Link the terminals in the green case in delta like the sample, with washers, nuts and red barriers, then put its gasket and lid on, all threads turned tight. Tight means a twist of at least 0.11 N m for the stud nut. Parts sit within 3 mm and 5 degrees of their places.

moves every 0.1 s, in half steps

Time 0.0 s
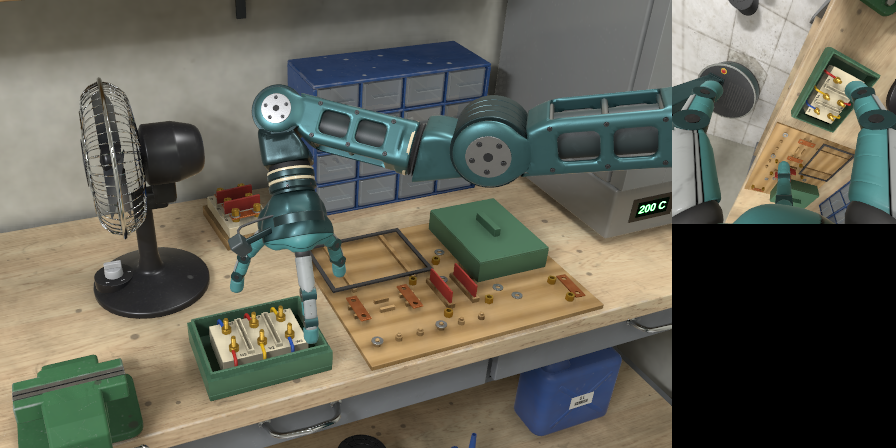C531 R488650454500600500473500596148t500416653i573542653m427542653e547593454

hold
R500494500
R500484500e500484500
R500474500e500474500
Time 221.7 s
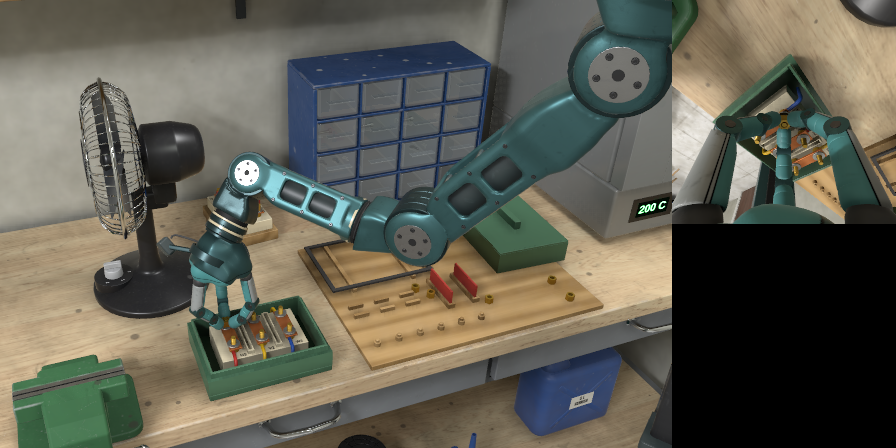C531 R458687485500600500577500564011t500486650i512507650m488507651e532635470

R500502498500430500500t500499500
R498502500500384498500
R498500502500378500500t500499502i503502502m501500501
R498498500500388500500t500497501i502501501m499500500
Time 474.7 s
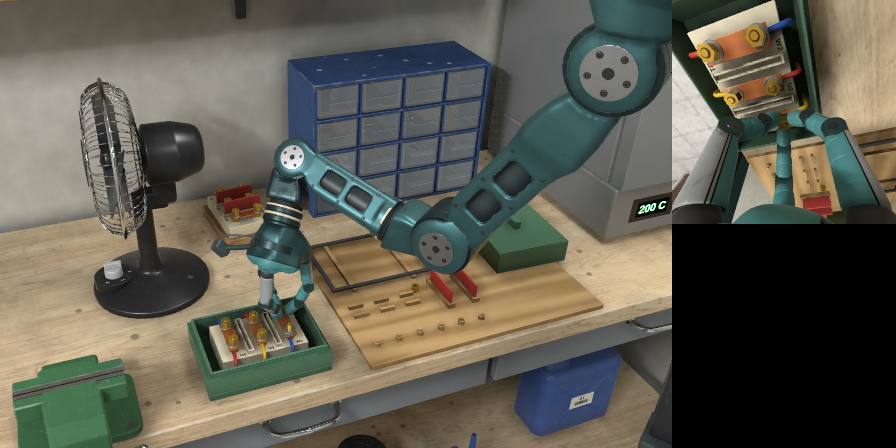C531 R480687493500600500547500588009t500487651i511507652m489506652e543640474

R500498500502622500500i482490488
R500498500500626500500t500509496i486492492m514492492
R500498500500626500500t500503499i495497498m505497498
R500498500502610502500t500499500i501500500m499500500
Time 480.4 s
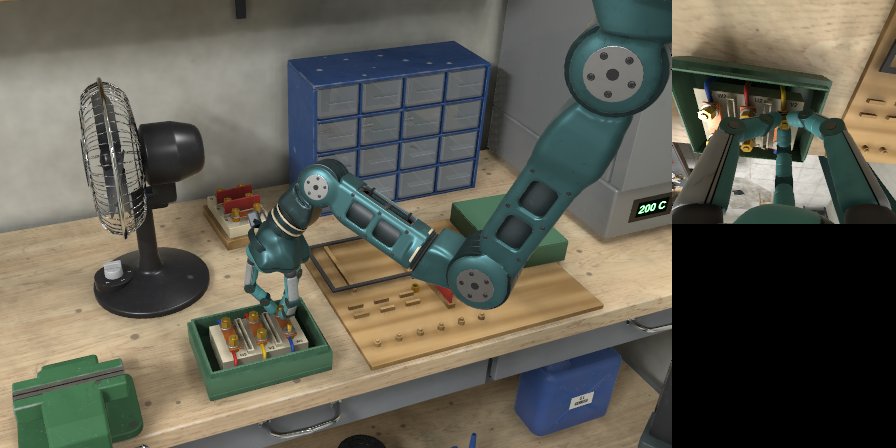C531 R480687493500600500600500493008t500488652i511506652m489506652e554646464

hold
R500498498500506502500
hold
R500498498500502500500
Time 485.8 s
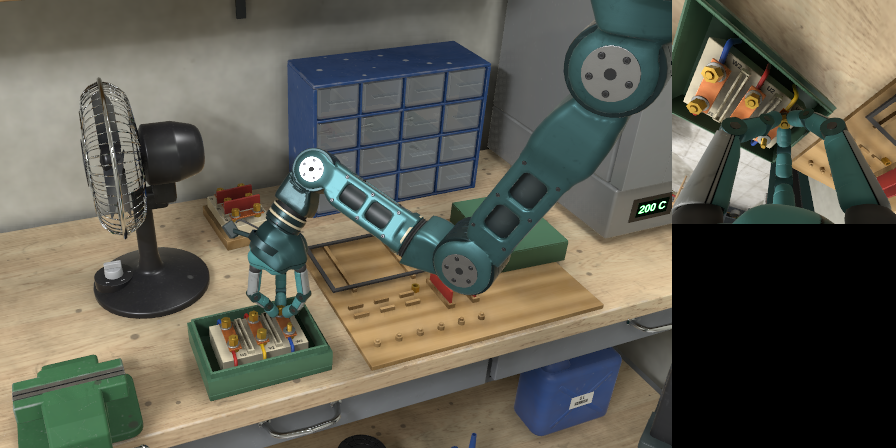C531 R480687493500600500589500546009t500488652i512507653m489507652e549644469

R500498500500524502500t500522487i474485481m526485481
Ri473484480
Rt500521488
R502500502500502500500t500515491i479488486m521488486
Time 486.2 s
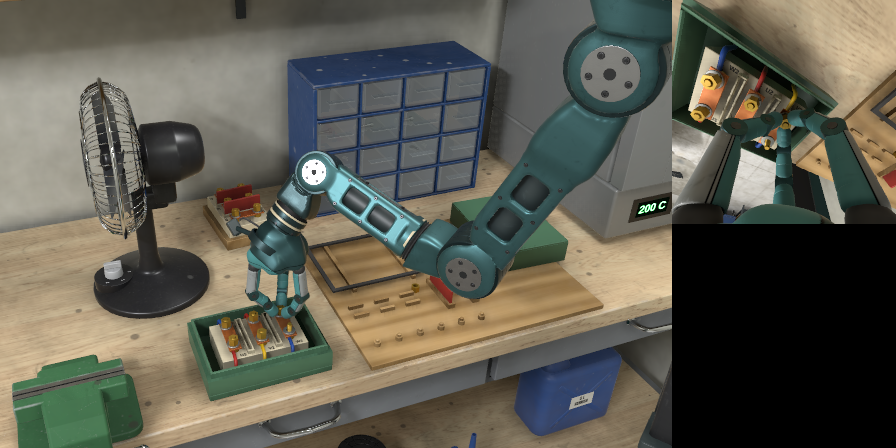C531 R479687493500600500591500542009t500489652i512507653m489507652e551645467

Rt500505497i492496496m508496496
Rt500499500i501500500m499500500
Rt500499500
Rt500499500i501501500m499501500
Rt500499499i501501499m499501499
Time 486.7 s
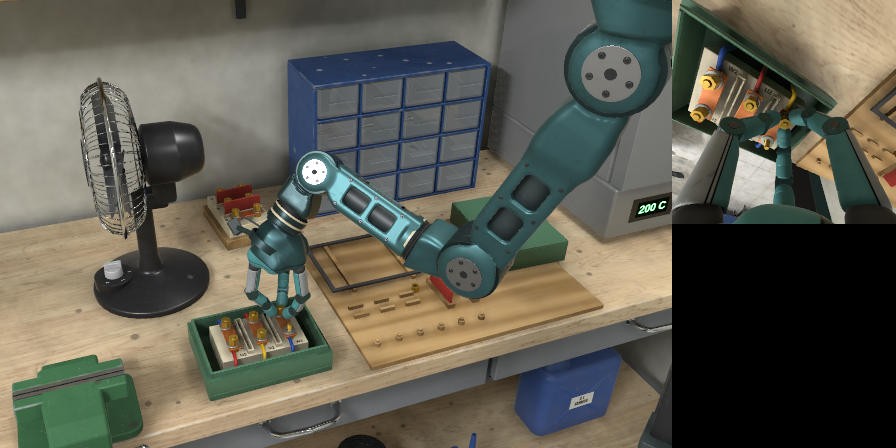C531 R480687493500600500591500542014t500486653i514508653m486508653e551645468

Rt500495499i504503499m496503499
Rt500490499i507504499m492504499
Rt500491500i505503500m494503500
Rt500496500
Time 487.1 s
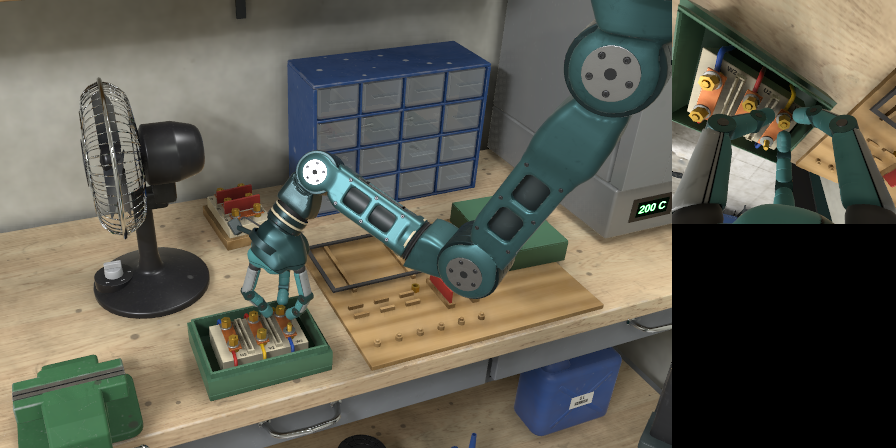C531 R480687493500600500591500541029t500477652i519511652m480511652e551645468

hold
hold
R500488500i499499500m501499500
R500474500t500505498i492496497m507496497
R500460500t500501500i498499499m502499499
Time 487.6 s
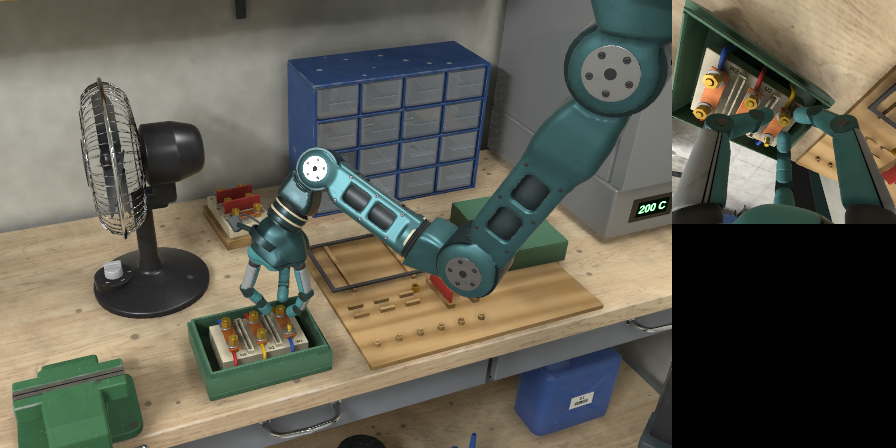C531 R480684493500600500591500541026t500478651i518510652m482511651e550644468

R500456500t500506498i492495497m508496497
R500462500t500499501i501501501m499501501
R500476500t500498501i504502502m496502502
R500488500
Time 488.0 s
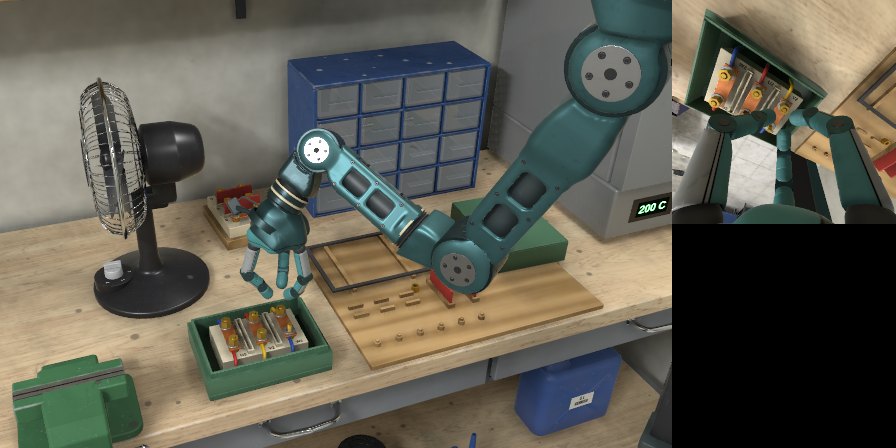C531 R480677493500600500591500541022t500479652i516509651m484509651e549644469

hold
hold
hold
hold
B496500500
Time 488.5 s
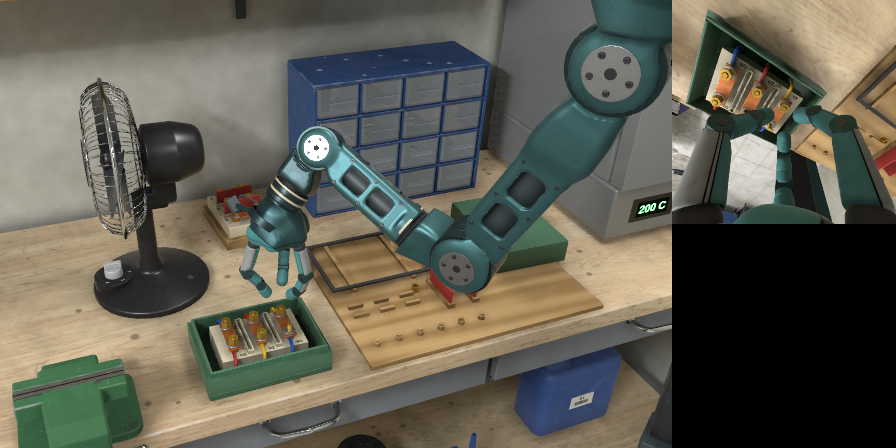C531 R480677493500600500591500541027t500478652i519511652m481511652e548643469

B484500500
B467500500
B453500501
B446500501
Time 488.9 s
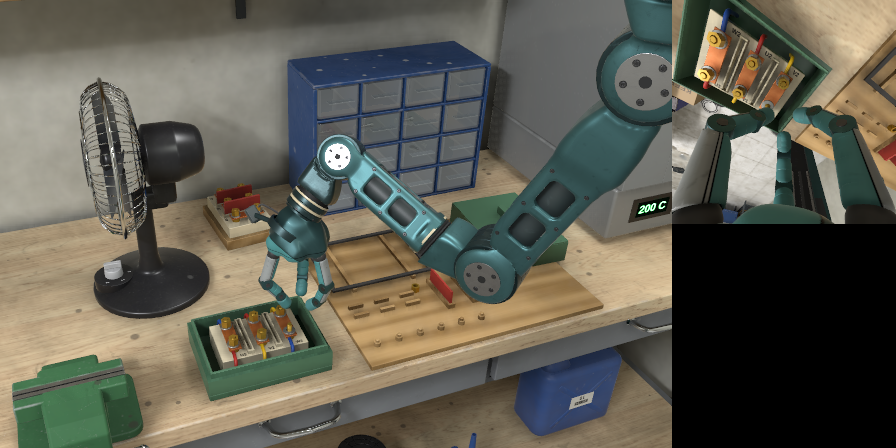C531 R490677486500600499591500541027t500478652i519511652m481511652e558643463

B446500501
B454500501
B468500501
hold
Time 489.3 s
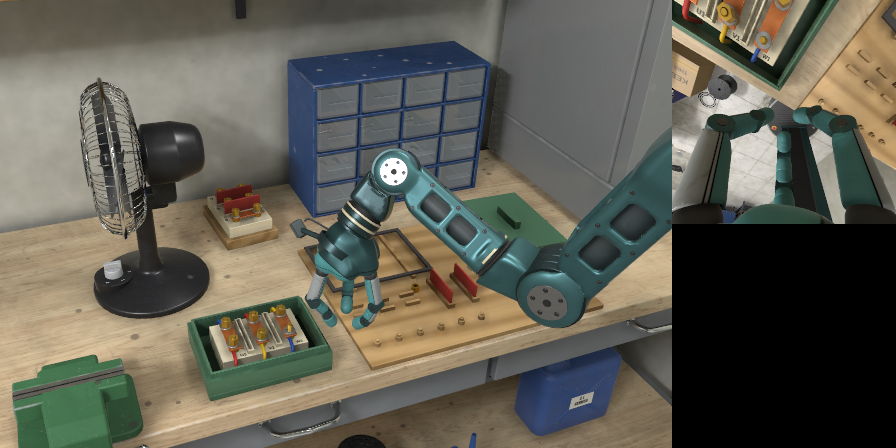C531 R506676474499600500591501542027t500478652i519511652m481511652e573643451

hold
hold
hold
hold
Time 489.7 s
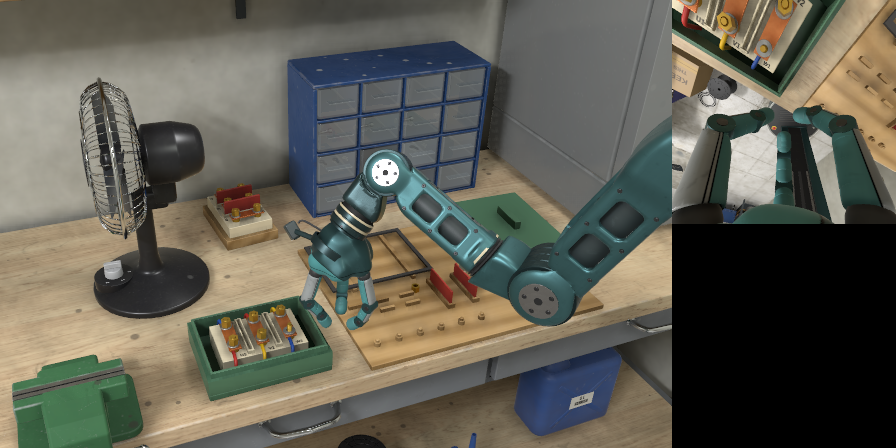C531 R504677476500600500591500542027t500478652i519511652m481511652e573643451

R507496495
hold
hold
hold
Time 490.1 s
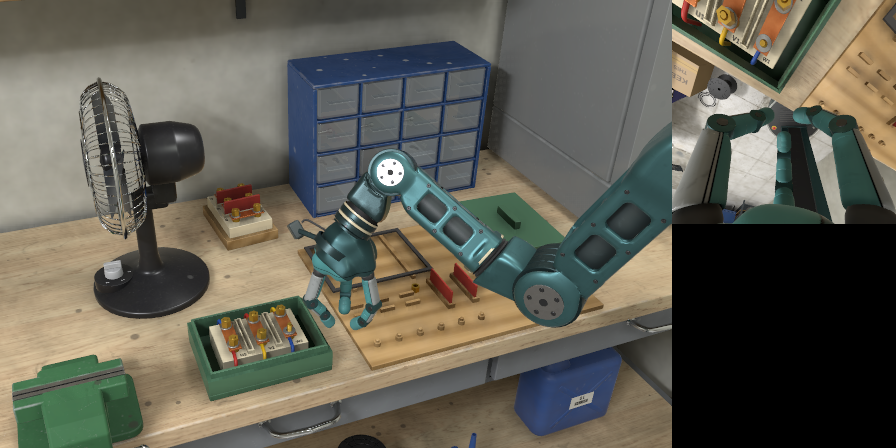C531 R505677475500600500591500542027t500478652i519511652m481511652e574643451

hold
hold
R510498510500502500500
R520498526500506500500
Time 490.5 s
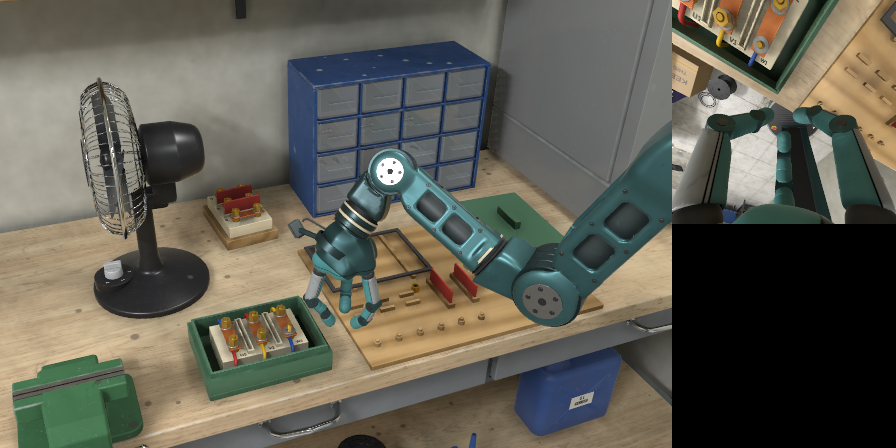C531 R506677477500600500591500541027t500478652i519511652m481511652e574643452

R535500553500512500500
R550500576500518500500
R563500594500522500500
R571500602500524500500
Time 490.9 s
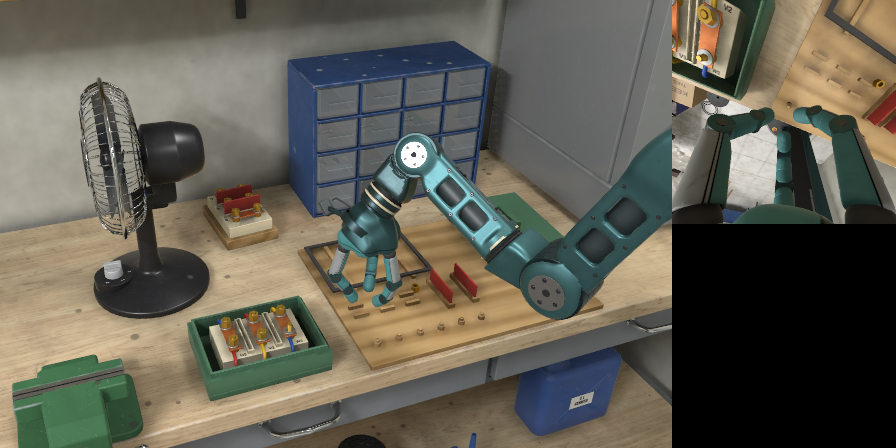C531 R516677493500600499596501528027t500478652i519511652m481511652e578644456

R573500604500524500500
R571500604502524498500
R569504604502524498500
R568512599500524498500
